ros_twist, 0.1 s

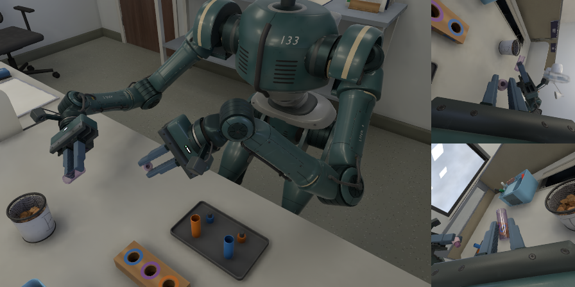R 631 -173 897, 59 78 -20, 57 -58 -58, 19. L 555 -11 937, 48 -68 -56, 7 -60 80, 19. Base. Camera 866 394 1377, -63 -48 -61, -60 80 0

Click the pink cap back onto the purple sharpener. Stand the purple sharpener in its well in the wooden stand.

right_twist: {linear: {x: -0.159, y: 0.176, z: -0.010}, angular: {x: -0.37, y: -0.94, z: 0.73}}
right_gripper: {position: 0.000}
left_twist: {linear: {x: 0.000, y: 0.000, z: 0.000}, angular: {x: 0.00, y: 0.00, z: 0.00}}
left_gripper: {position: 0.000}
cmd_vel: {linear: {x: 0.000, y: 0.000}, angular: {z: 0.00}}
